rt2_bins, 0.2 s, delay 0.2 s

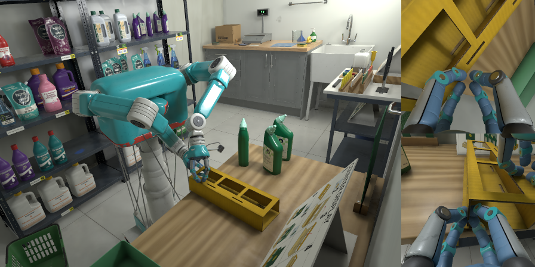R 467 17 32, 96 7 -29, -14 -75 -65, 0, tips 0 -6 122, 8 0 123, 0 7 123, -8 0 123. L 539 -71 80, 47 -34 -81, 88 23 42, 14, tips 0 12 123, 12 0 123, 0 -15 124, -12 0 123. Base. Camera 1184 -543 666, -71 54 -44, 63 77 -8

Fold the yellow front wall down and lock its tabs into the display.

0 128 126 127 128 128 128 255 128 128 128 128 128 128 128 128 128 128 128 128 128 126 128 128 128 128 200 128 128 128 128 128 128 128 129 128 128 128 128 128 128 128
